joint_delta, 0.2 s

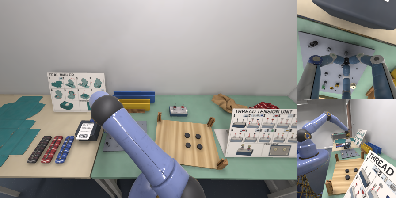R joints -36 55 -21 82 23 48 40, 564 207 42, 0 -1 -100, 84 -54 0, 14, tips 0 -15 132, 13 7 132, -13 7 132. Torso joints 580. Base. Camera 18 126 789, 69 -22 -69, -31 -95 0

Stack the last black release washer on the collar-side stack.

R536472495512490517464486t500502499i496498497m504498497
